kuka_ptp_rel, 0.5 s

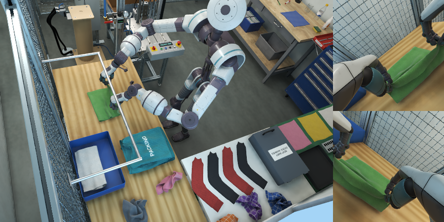R joints 54 43 -60 96 34 -61 44, 738 -190 112, 3 0 -100, 99 13 3, 0, tips 23 50 151, 29 71 155, 6 66 153. L joints 61 33 -71 94 30 -65 55, 733 51 112, 4 0 -100, -99 15 -4, 0, tips 21 -47 154, 29 -68 156, 5 -65 155. Torso joints 569. Base. Camera 1046 1035 1669, -36 -44 -82, -90 38 19

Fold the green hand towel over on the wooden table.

R: PTP_REL {A1 -0.18, A2 0.44, A3 0.10, A4 1.03, A5 -0.33, A6 -0.30, A7 0.49}
L: PTP_REL {A1 -0.09, A2 0.39, A3 0.05, A4 1.03, A5 -0.34, A6 -0.42, A7 0.44}
SET_base({forward 0.9, left -0.1, turn_left 0.00})
